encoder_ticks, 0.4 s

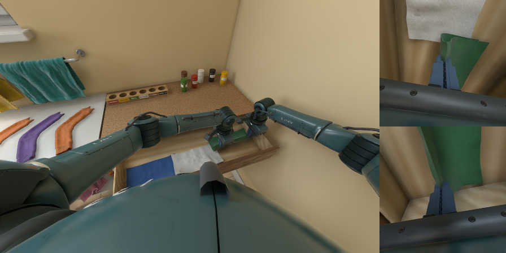R joints 65 33 -84 66 -110 74 -81, 554 -252 718, 4 -6 -100, 90 43 1, 2. L joints 61 -6 -83 56 60 -77 -1, 477 -99 717, 4 -9 -100, 90 43 0, 2. Torso joints 348. Base. Camera 106 11 1272, 64 9 -76, 14 -99 0
2791,2426,1087,2795,795,2894,1130,2,2737,1975,1105,2687,2732,1177,2032,2,348,0,0,2048

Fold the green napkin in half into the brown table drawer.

2763,2469,1077,2853,778,2871,1155,1,2707,1967,1086,2708,2706,1186,2069,3,348,0,0,2048
